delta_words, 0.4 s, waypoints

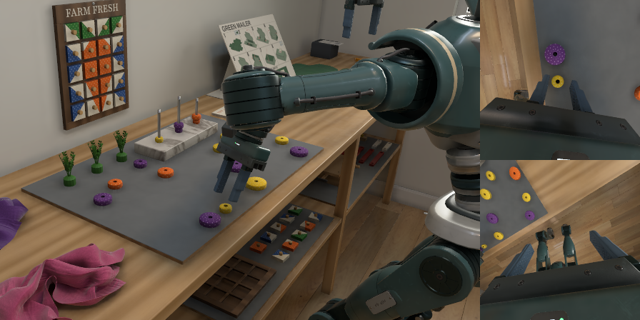R 341 223 1355, 0 100 0, 74 0 67, 110. L 4 510 935, -31 91 -28, -65 1 76, 40. Base. Camera 1366, 3 42 91, 100 -6 0

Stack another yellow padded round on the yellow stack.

R right 0 L right 1 down 3 near 4 tipaway 0 B500500500
